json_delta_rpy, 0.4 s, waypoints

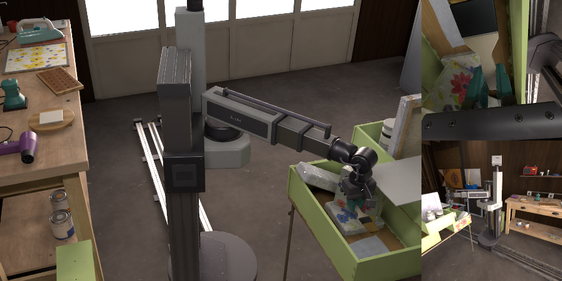R 470 -360 227, 0 1 -100, -97 -23 -1, 15. Base. Camera -21 -1465 1241, 1 83 -56, 100 -3 -1

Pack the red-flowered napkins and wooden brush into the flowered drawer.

{"arm": {"position": {"x": -0.1, "y": 0.1, "z": -107.6}, "grip": 0.10}}
